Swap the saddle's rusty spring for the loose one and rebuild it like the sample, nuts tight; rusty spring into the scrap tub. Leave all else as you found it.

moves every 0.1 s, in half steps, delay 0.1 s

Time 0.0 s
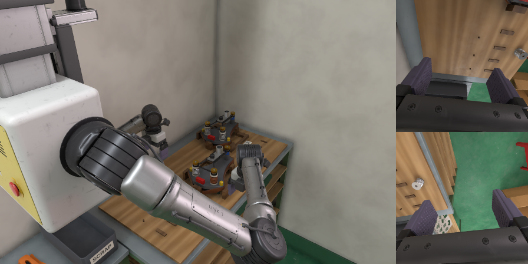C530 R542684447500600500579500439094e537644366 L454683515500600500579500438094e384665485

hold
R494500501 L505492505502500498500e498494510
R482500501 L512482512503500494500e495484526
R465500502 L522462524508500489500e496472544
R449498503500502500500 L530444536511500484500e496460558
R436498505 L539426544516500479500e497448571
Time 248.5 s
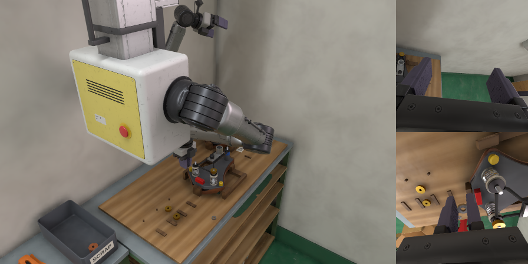C530 R487702521500600500563500578017e556642481 L525571597583539540556451433094e448625572

R529482544500460500500
R522494534500462500500
R517504528500462500500
R509510516500464500500
R505510507500470500500
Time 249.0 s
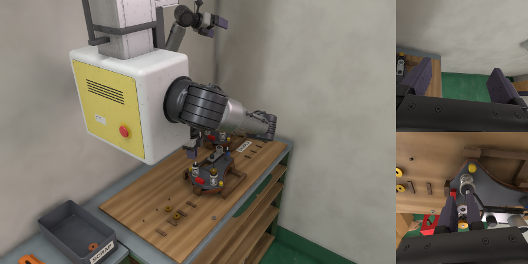C530 R494698531500600500532500595017e559633486 L525571597583539540556451433094e448625572

R502508502502484500500
hold
R500500500500500500500
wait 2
R500504500
R500510500
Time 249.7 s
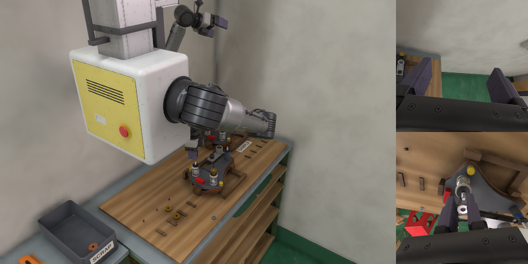C530 R494700532500600500519500598017e559633487 L525571597583539540556451433094e448625572

R500514500
R500512502
R500512502
R500512500
R500512498
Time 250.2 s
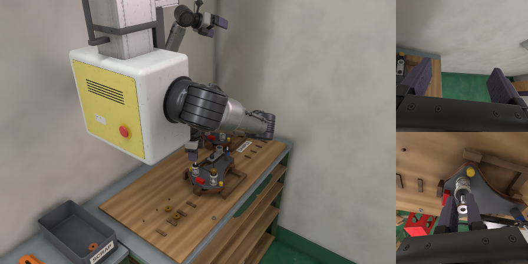C530 R494703533500600500519500598017e558634486 L525571597583539540556451433094e448625572

R500512500
R500510500
R500508500
R500506500
R500506500
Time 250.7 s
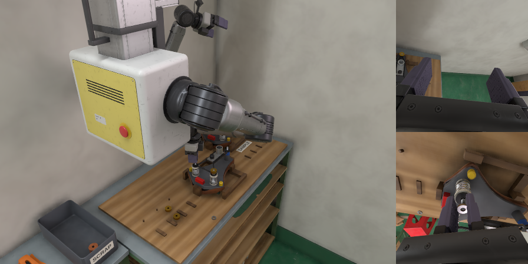C530 R494705533500600500519500598017e557635486 L525571597583539540556451433094e448625572

R500506500
R502506500
R500508500
R500510500
R500512500
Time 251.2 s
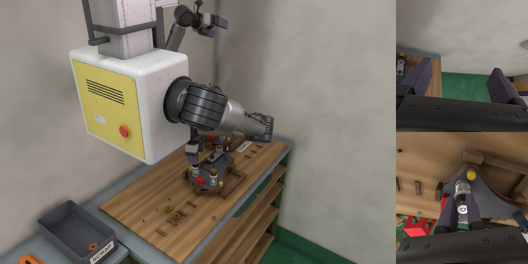C530 R494707533500600500519500598017e556636486 L525571597583539540556451433094e448625572

R500512500
R500512500
R500512500e497498504
R500508500e499498504
hold
